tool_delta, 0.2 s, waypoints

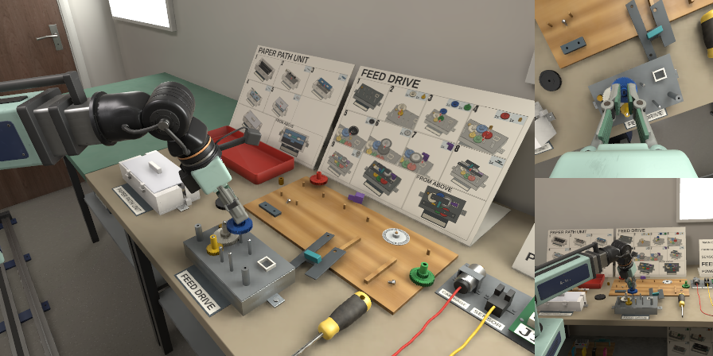R -72 401 577, 37 92 13, 33 0 -94, 11. Base. Camera 512, -2 50 87, 100 4 0

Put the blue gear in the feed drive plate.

R492500515500500500496 B500500500
